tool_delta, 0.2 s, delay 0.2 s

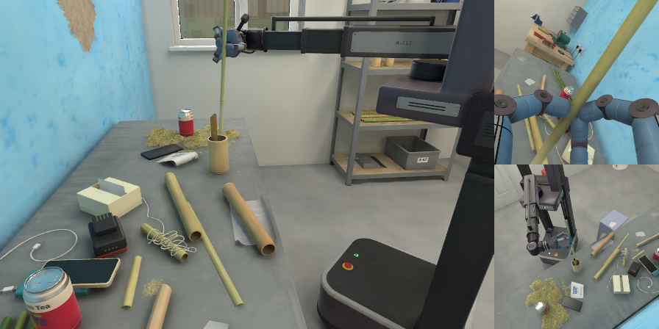R -74 81 999, -17 2 -99, -98 -7 17, 7, tips 0 -15 131, 6 7 131, -6 7 131. Camera 1295, 0 42 91, 100 0 0

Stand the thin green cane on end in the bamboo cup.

R449496501500499500493t500508495i492492492m508492492
